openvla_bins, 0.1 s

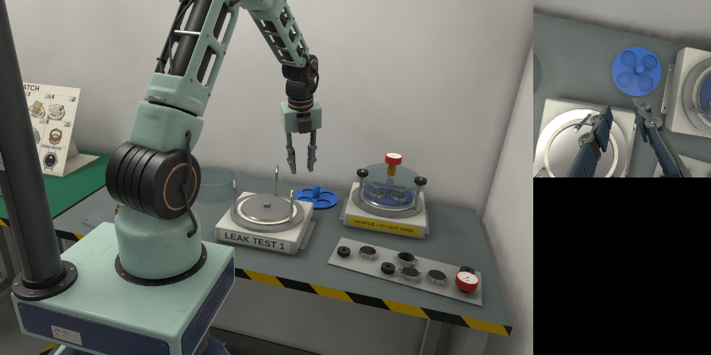R 97 -37 1143, 6 80 60, 99 -14 9, 35. Base. Camera 1437, 3 -91 -41

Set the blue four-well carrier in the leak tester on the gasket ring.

133 129 137 133 139 135 73 128 128 128
